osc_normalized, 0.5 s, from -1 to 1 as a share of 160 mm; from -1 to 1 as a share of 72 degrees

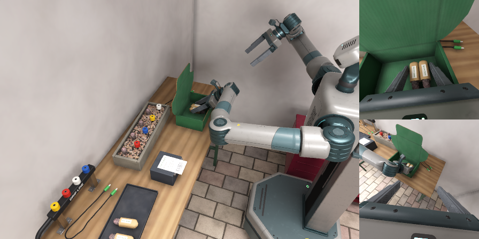R 467 -290 1105, 63 21 -74, 36 -93 5, 128. L 716 -99 827, 76 -1 -66, -1 -100 0, 71. Base. Camera 383 1037 1769, 27 -70 -66, -94 -35 -1

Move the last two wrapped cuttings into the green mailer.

[0.000, 0.000, 0.000, 0.000, 0.000, 0.000, -1.00, -0.092, 0.039, 0.467, 0.001, 0.000, 0.007, -0.15, 0.000, 0.000, 0.000]
